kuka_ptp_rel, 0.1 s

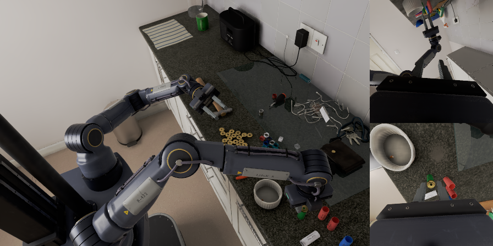R joints -15 63 -65 50 38 76 74, 645 -329 74, 9 -1 -100, 97 -21 9, 29. L joints 48 92 99 90 143 -46 90, 554 37 210, 16 -99 5, 86 17 49, 36. Torso joints 528. Camera 307 -559 844, 13 68 -72, 92 -35 -17

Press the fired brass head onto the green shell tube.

R: PTP_REL {A1 1.26, A2 0.85, A3 0.06, A4 -3.25, A5 -0.47, A6 3.06, A7 1.16}
